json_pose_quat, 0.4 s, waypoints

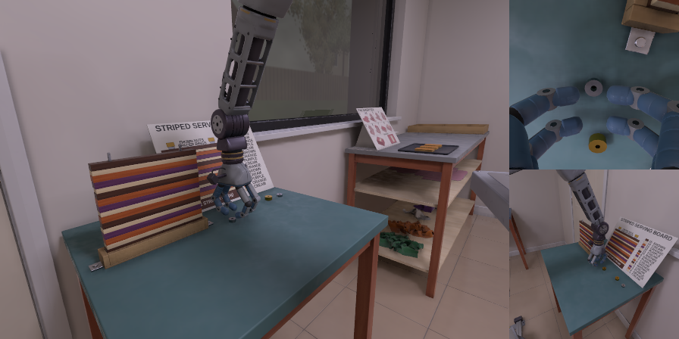R 756 -206 854, -1 0 -100, 100 -9 -1, 26, tips 19 -21 130, 18 21 130, -18 21 131, -18 -21 130. Base. Camera 385 331 1132, 48 -85 -23, -87 -49 -4
{"arm": {"position": [0.756, -0.206, 0.854], "rotation": [0.004, -0.738, -0.675, 0.003], "gripper": 0.026, "thumb": [0.019, -0.021, 0.130], "index": [0.018, 0.021, 0.130], "middle": [-0.018, 0.021, 0.131], "ring": [-0.018, -0.021, 0.130]}, "base": [0.000, 0.000, 0.000]}

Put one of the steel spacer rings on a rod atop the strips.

{"arm": {"position": [0.756, -0.207, 0.836], "rotation": [0.003, -0.738, -0.675, 0.003], "middle": [-0.018, 0.021, 0.130]}}
